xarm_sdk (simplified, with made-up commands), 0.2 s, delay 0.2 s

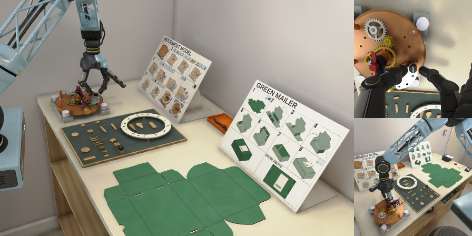R 458 568 86, 0 0 -100, 97 24 0, 24, tips 0 -24 176, 30 124 157, 0 23 178, -30 124 158. Base. Camera 290 -1028 804, 29 83 -47, 95 -31 5
arm.set_servo_cartesian([457.7, 567.9, 85.7, 179.9, -0.1, 103.8])
arm.set_gripper_position(136)
arm.move_thumb(0.0, -24.4, 175.9)
arm.move_index(30.3, 124.4, 157.1)
arm.move_middle(0.0, 23.2, 178.5)
arm.move_ring(-30.3, 124.0, 157.7)
base.move(0.0, 0.0, 0.0)

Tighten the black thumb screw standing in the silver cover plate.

arm.set_servo_cartesian([458.6, 568.5, 85.9, 180.1, -0.2, 146.3])
arm.set_gripper_position(127)
arm.move_thumb(0.0, -23.4, 175.9)
arm.move_index(30.3, 124.1, 157.4)
arm.move_middle(0.0, 21.2, 177.5)
arm.move_ring(-30.3, 124.7, 157.3)
base.move(0.1, 0.2, 0.0)
